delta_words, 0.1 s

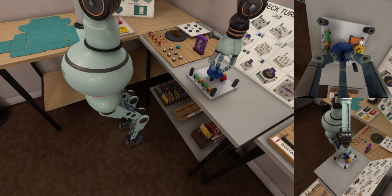R 320 393 502, 0 100 1, 100 0 10, 12, tips 0 -16 146, 12 6 146, -12 6 146. Base. Camera 1278, 1 77 64, 100 -2 0

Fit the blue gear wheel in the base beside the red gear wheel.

R down 20 tipaway 0 close 12t500510495i490492493m510492493 B500500500
